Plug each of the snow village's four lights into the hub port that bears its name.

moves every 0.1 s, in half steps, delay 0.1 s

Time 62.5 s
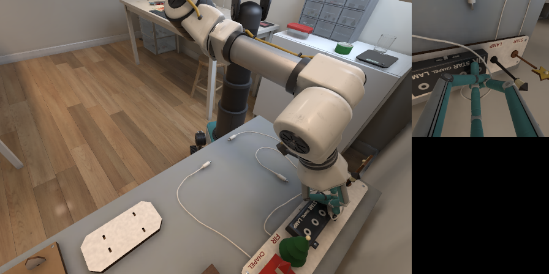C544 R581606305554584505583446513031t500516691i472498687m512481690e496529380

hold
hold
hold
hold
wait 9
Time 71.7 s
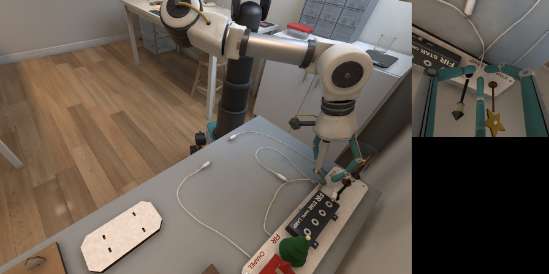C544 R589609322527594480575492566017t500484699i513507698m488507699e492535386

R509518495t500501500i499499500m502499500
R506510498t500503500i495497499m504497499
Rt500497502i504502502m495503502
hold
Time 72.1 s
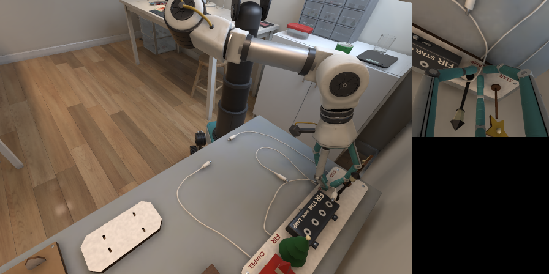C544 R590612321528594479575493566011t500486698i510506698m491505698e494536386

Rt500501501i501501502m500500502
Rt500505500i498499501m504498500
Rt500506500m505497500
Rt500506500i497498501m505497500
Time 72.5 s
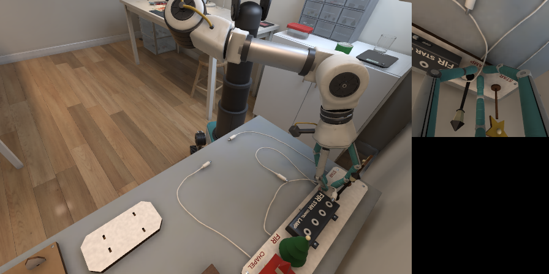C544 R590612321528594479575493566010t500488700i510506699m490506700e494536386

Rt500505500i497498501m505497500
Rt500506500i497498501m505497500
Rt500507499i495497500m506496499
Rt500508499m507496499
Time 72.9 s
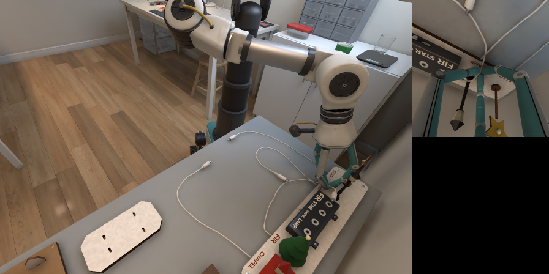C544 R590612321528594479575493566002t500493701i507504700m494504701e494536386

Rt500504498i494496499
Rt500506498i495496498m506495497
Rt500511495i489493495m512492494
Rt500515494i484491493m517490492
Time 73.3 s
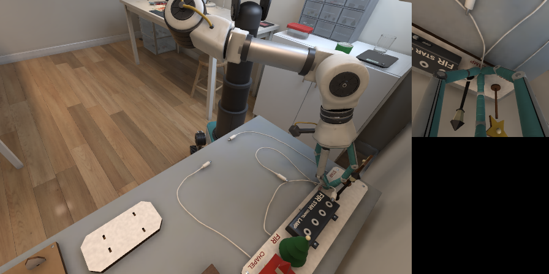C544 R590612321528594479575493566000t500494701i506504701m495504701e494536386

Rt500516494i483490492m518489491
R500496504
R497490508
R492480512t500513495i487491494m514489493
